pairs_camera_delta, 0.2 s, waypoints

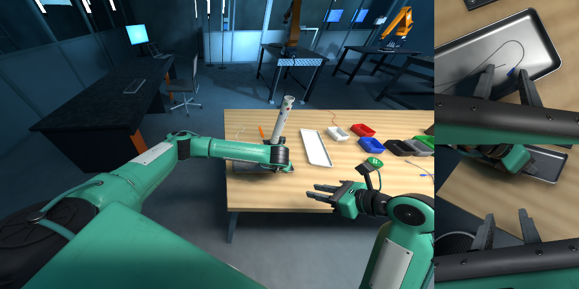R 333 159 495, -42 8 91, 82 -39 41, 37. L 286 106 714, 31 29 90, 82 39 -41, 36. Base. Camera 595, 0 -73 -69

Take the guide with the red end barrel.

R: position x=+25 y=-2 z=+2 rotation rx=+0.0 ry=+0.0 rz=+0.0 | L: position x=-1 y=-18 z=-19 rotation rx=+0.1 ry=-0.2 rz=-0.5
